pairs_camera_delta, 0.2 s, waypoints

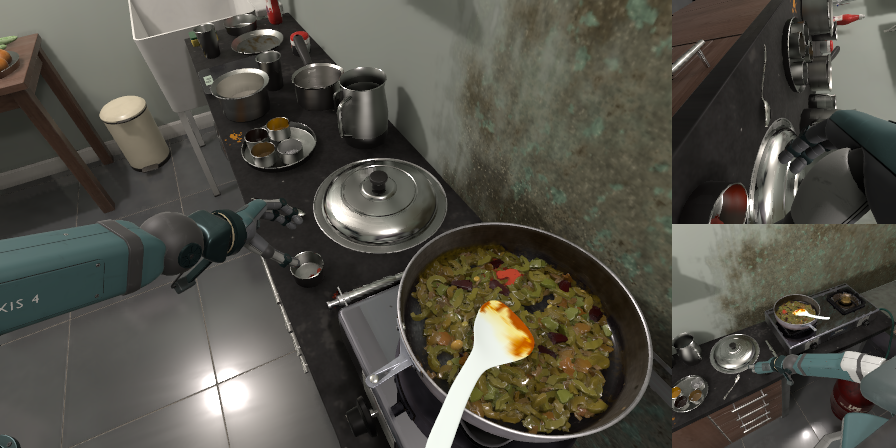R -75 30 671, 70 41 59, -9 -76 64, 69, tips 15 5 124, 21 89 126, 4 89 125. Camera 589, -10 -66 -74

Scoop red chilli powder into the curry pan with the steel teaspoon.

position x=-4 y=-18 z=+18 rotation rx=+1.7 ry=-2.7 rz=+8.2 grip=+1 thumb thumb_x=+0 thumb_y=+0 thumb_z=+0 index index_x=+0 index_y=+0 index_z=+0 middle middle_x=+0 middle_y=+0 middle_z=+0
